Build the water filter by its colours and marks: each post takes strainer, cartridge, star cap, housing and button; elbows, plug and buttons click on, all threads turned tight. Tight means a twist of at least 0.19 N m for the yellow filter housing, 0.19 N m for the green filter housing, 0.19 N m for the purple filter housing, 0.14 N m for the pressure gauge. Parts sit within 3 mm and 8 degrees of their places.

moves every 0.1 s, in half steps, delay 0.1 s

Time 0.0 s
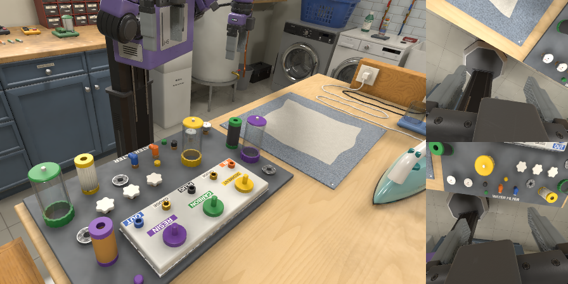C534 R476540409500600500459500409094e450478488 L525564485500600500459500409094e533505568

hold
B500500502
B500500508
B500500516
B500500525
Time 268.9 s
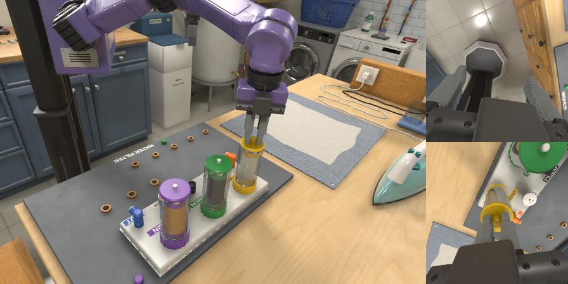C534 R530578375502600500400502508016e473514436 L483564514500600500523500403094e440505585

hold
R500520500
R500510500
R500502500
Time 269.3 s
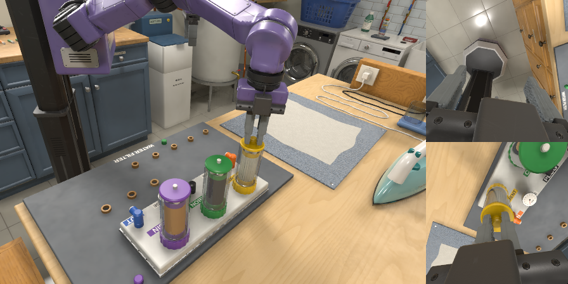C534 R530578375501600500400501508016e473514436 L484564514500600500523500403094e440505585

R500496500
R500494500
hold
hold
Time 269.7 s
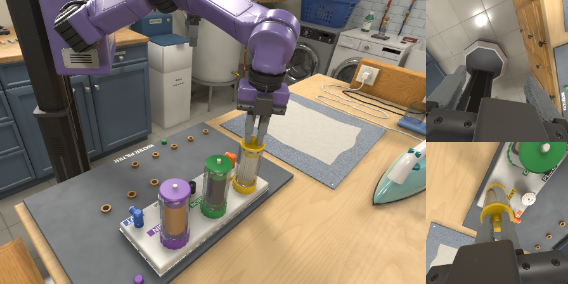C534 R530578375500600501400500508016e472513435 L484564514500600500523500403094e440505585

hold
R498498500
hold
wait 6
R498498500500500500510
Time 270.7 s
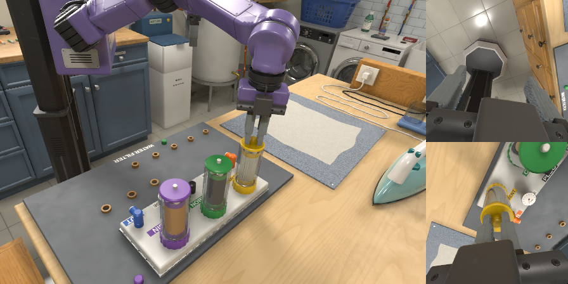C534 R530578375500600501400500508016e472513435 L484564514500600500523500403094e440505585

hold
R500500500
hold
R500498502
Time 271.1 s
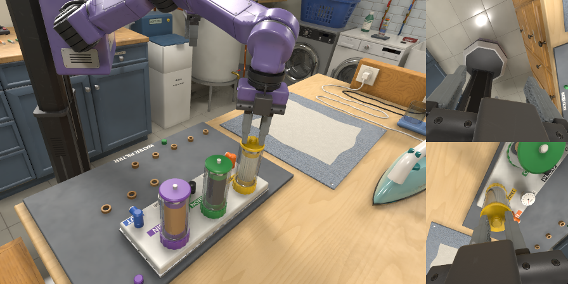C534 R530578375500600501400500508026e472513435 L484564514500600500523500403094e440505585

R500482502
R495466505500498500503
R480458519500494500500
R458466536500488500500
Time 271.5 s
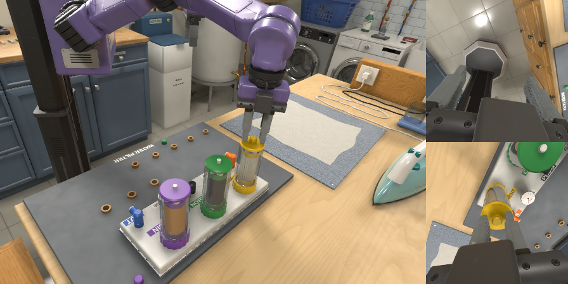C534 R530576375500600501400500508029e472512435 L484564514500600500523500403094e440505585

R431486561498484500500
R409510580498480500500e470442615
R395530594500478502500e466450625
R387542597500476502500e461460622
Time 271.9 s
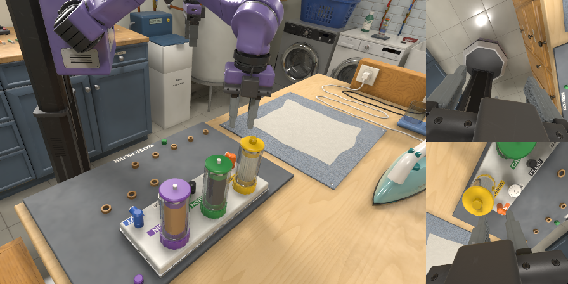C534 R521573384501600500400501500029e468503447 L484564514500600500523500403094e440505585

R386548599500476502500e454466615
R385550597500474502500e449474607
R384552600500474502500e439472592
R383554598500476502500e422456566
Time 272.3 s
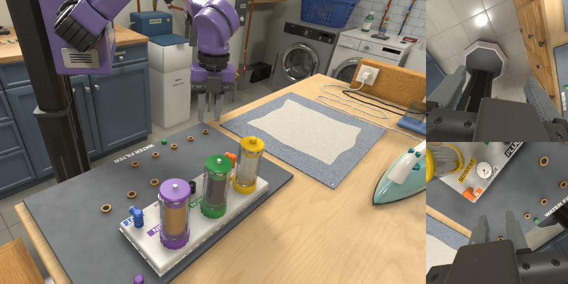C534 R503580400501600500401501486029e461497467 L484564514500600500523500403094e440505585

R387560597500476502500e410442536
R393570592500476502500e412442509
R405586581500474502500e438456492
R422598568500476502500
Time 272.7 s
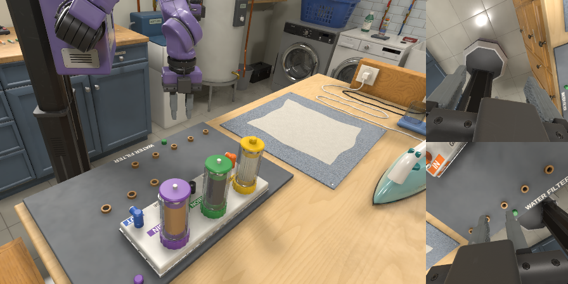C534 R484590416501600500404500472029e447489475 L484564514500600500523500403094e440505585

R446602547500478502500
R466594531500482502500
R482572514500488500500
R491548507500492500500
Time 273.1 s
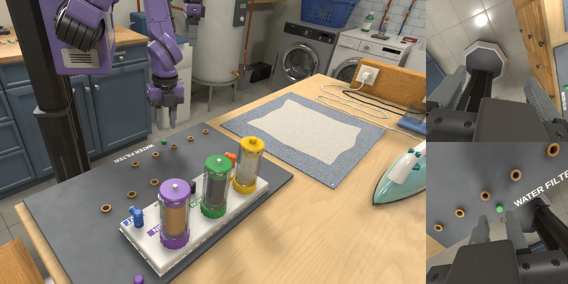C534 R474606425500600500408500460029e446486471 L484564514500600500523500403094e440505585

R496526502
hold
hold
hold
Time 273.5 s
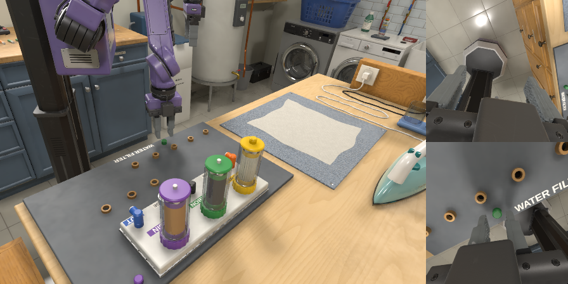C534 R472612426500600500410500457029e450487467 L484564514500600500523500403094e440505585

hold
hold
R498506500
R498514500
R498528500
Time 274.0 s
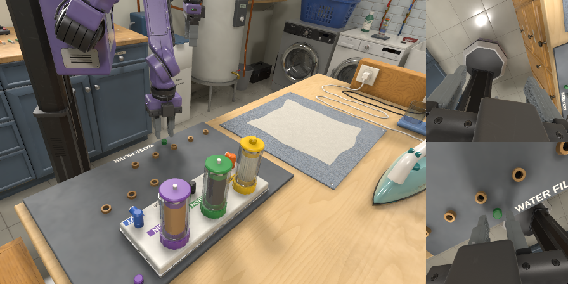C534 R472613426500600500410500457029e450488466 L484564514500600500523500403094e440505585

R500534500
R500534500e525514473
R500524500e520510479
R500514500e511506489
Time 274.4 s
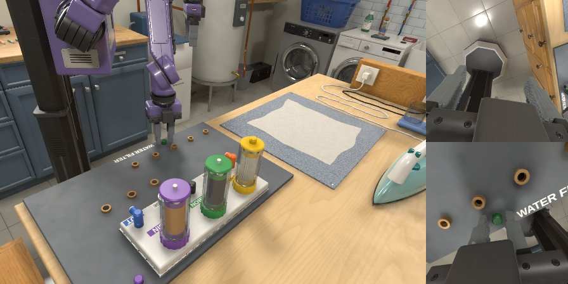C534 R472618426500600500410500457029e453489462 L484564514500600500523500403094e440505585

R498506500500500500471e505502495
Re502502498
hold
hold
hold
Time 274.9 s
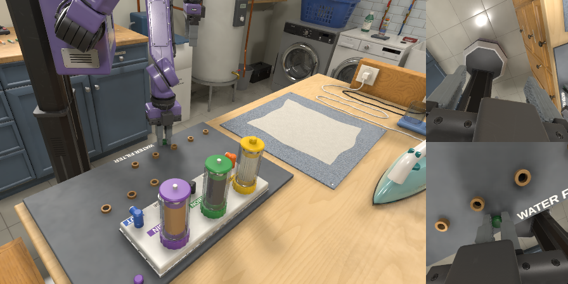C534 R472619426500600500410500457015e455490461 L484564514500600500523500403094e440505585

hold
R500484500
R502462500
R505426493
R508396485e436474567
R518376465500500500500e437476558
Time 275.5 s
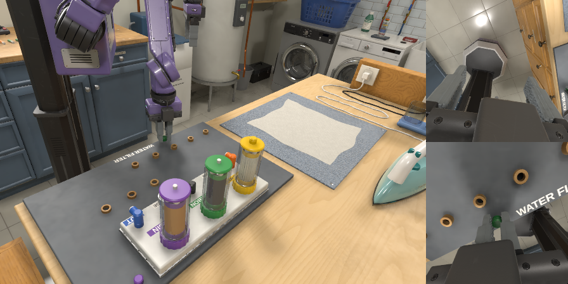C534 R473614425500600500410500457015e451488465 L484564514500600500523500403094e440505585

R529372442e454484532
R546386416e487490494
R557404394e515498460
R567426377e538504433
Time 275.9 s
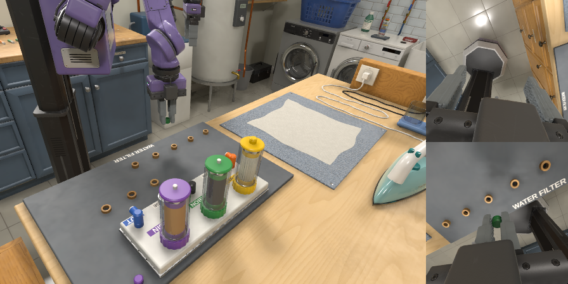C534 R477594418500600500410500457015e443484471 L484564514500600500523500403094e440505585

R570440368e548512415
R572446366e550518405
R571450364e548526399
R571450364e545532395
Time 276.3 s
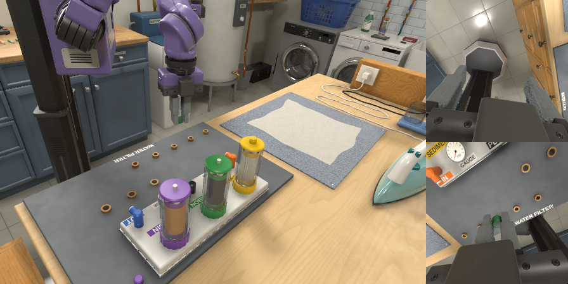C534 R488582397500600501410500457015e449486459 L484564514500600500523500403094e440505585

R573452364e540540390
R574454366e536548387
R570460368e531558383
R564474383e526564390
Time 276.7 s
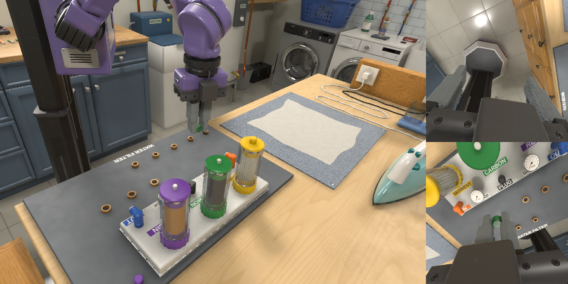C534 R500574375499600501410499457015e456492441 L484564514500600500523500403094e440505585

R554490400e522566402
R538508433e515554431
R521516459e511538458
R510516483e506520483
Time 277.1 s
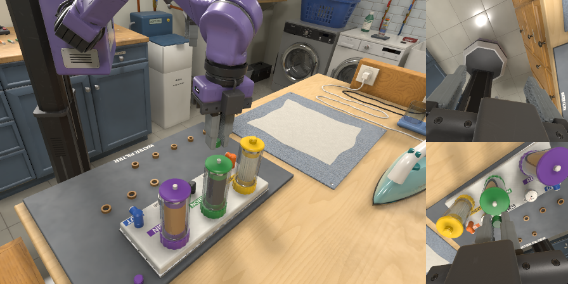C534 R509571358499600500410499457015e460502424 L484564514500600500523500403094e440505585

hold
hold
hold
hold
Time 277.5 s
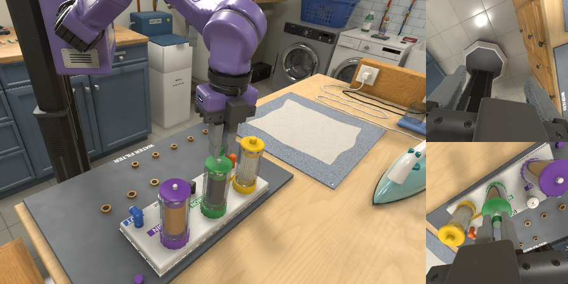C534 R511573356500600500410500457015e461504422 L484564514500600500523500403094e440505585

R500508500
R500518500
R500526500
R500530500
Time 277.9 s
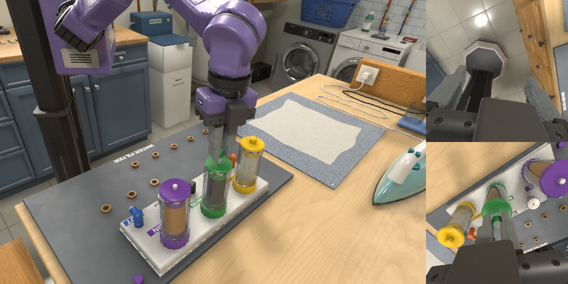C534 R511575356500600500410500457015e461505422 L484564514500600500523500403094e440505585

R500530500
R500530500
R498526500
R498530500
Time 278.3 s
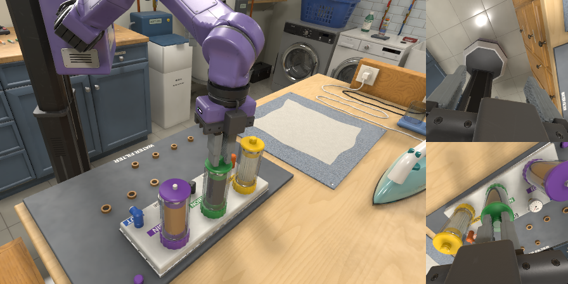C534 R511578356500600499410500457015e462506422 L484564514500600500523500403094e440505585

R500532500
hold
hold
hold
R500520500
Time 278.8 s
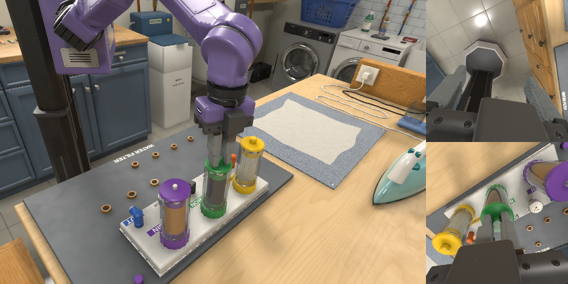C534 R511579356501600498410500457015e462506422 L483564514500600500523500403094e440505585

R498510500
R498502500
R498496500
R500494500
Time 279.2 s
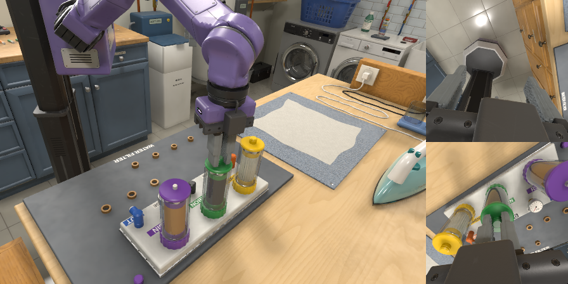C534 R511579356500600499410500457015e462506422 L484564514500600500523500403094e440505585

hold
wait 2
R498498500
hold
hold
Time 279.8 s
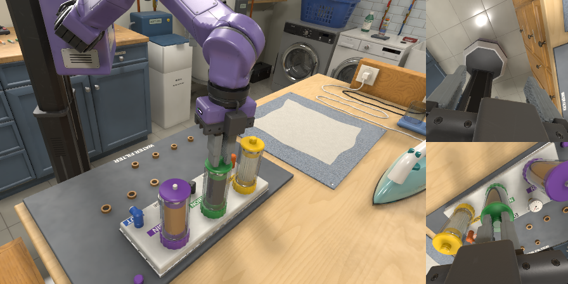C534 R511579356500600500410500457015e462506421 L484564514500600500523500403094e440505585

hold
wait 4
R498498500500500500511
R500496500
hold
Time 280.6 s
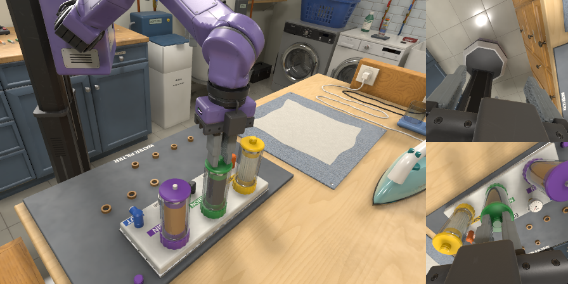C534 R511578355500600500410500457026e462506421 L484564514500600500523500403094e440505585

R500498502
R500496502
R500486502
R496474497500496500503
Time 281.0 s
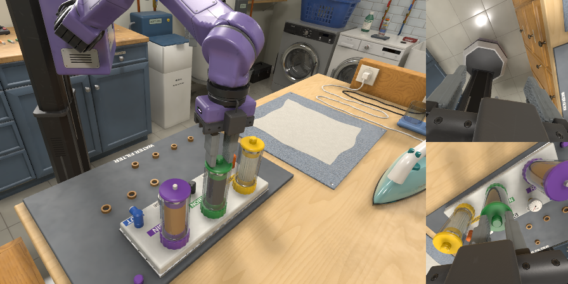C534 R511578356500600500410500457026e462506421 L484564514500600500523500403094e440505585

R481468480500482500500
R464470456500462500500
R438478425500440500500
R419488400500422500500
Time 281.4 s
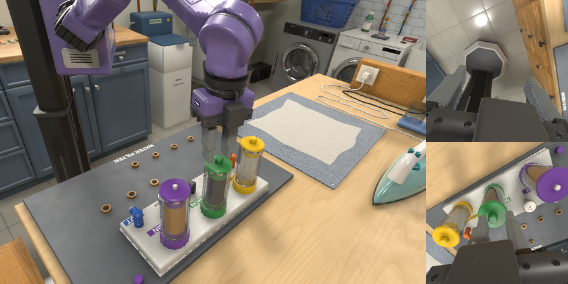C534 R509573353500600500414500449029e459504419 L484564514500600500523500403094e440505585

R404496383500410500500
R400506378500406500500
R402524381500404500500
R407548389500404500500
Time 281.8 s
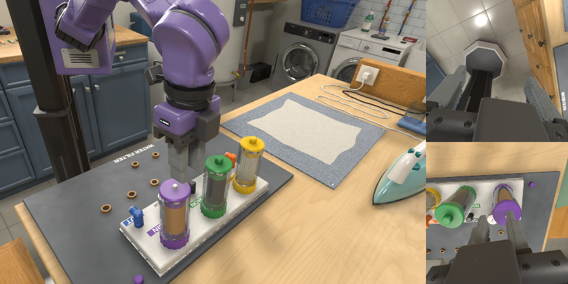C534 R494572335500600500447501415029e450507406 L484564514500600500523500403094e440505585

R424584407498404500500
R440614429498406500500
R464638456498406500500
R483644478498410500500
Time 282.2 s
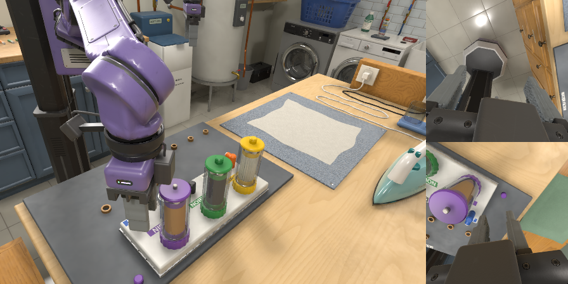C534 R481583319500600501499501400029e443519393 L484564514500600500523500403094e440505585

R495632493498418500500
R500610498498432498500e505550489
R500580500498450498500
R500552500498468498500
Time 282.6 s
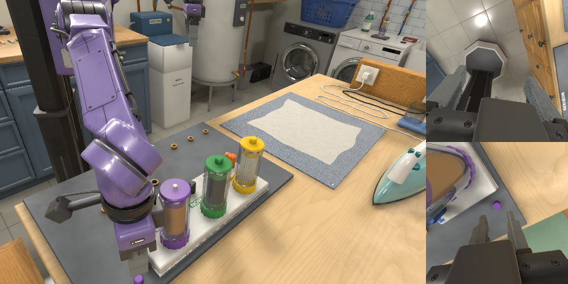C534 R478606316500600501546501411029e442530389 L484564514500600500523500403094e440505585

R500528500500482500500
R500512500500492500500
R500502500
hold
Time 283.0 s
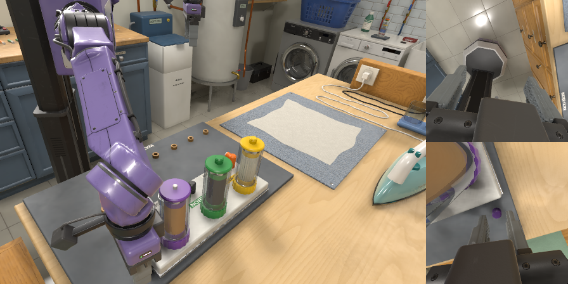C534 R478612316500600500558500419029e442534388 L484564514500600500523500403094e440505585

hold
R500500502
R500506502
R498516500
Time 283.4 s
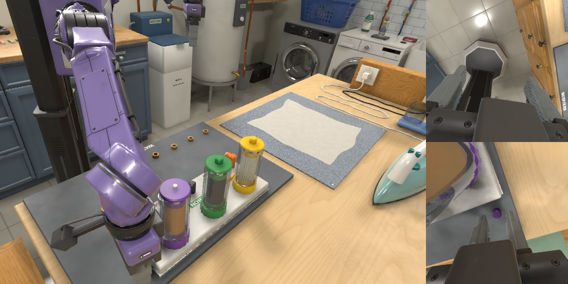C534 R478613316500600500558500419029e442534388 L484564514500600500523500403094e440505585

R498528500
R498534500
R500532500
R500524500
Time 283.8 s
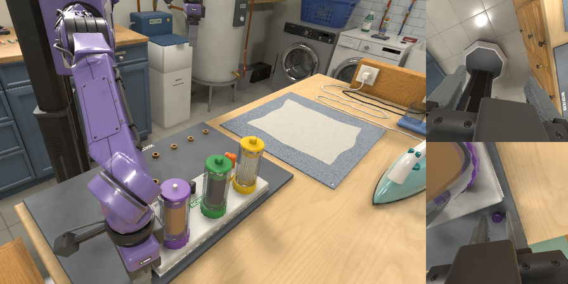C534 R478617316500600500558500419029e442536388 L484564514500600500523500403094e440505585

hold
R500506500500500500471
hold
hold
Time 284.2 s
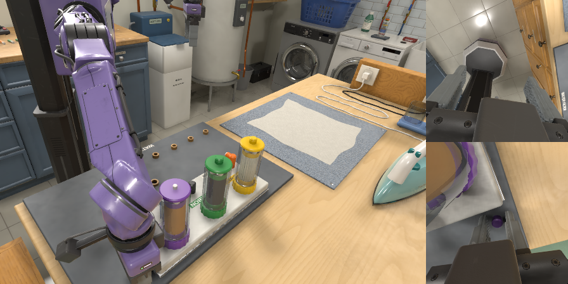C534 R478619316500600500558500419016e442539387 L484564514500600500523500403094e440505585

hold
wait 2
R500482502
R500462502
R500422502
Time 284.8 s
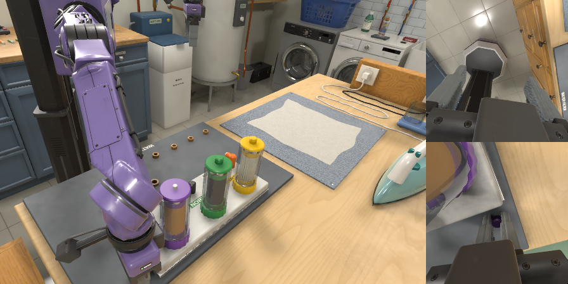C534 R478619316500600500558500419015e442539387 L484564514500600500523500403094e440505585

R498390502
R501360504
R503346510
R511344523
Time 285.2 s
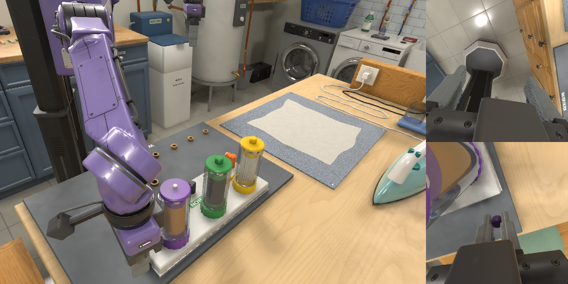C534 R479604316500600500558500419015e442529389 L484564514500600500523500403094e440505585

R523350537
R540372561
R555398580
R558436587
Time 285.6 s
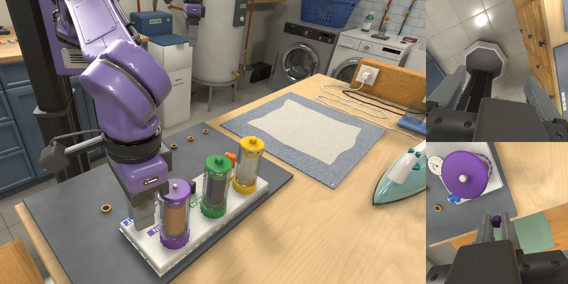C534 R482579321500600500558500419015e442515395 L484564514500600500523500403094e440505585

R552468578
R537498556
R522516531
R510518513
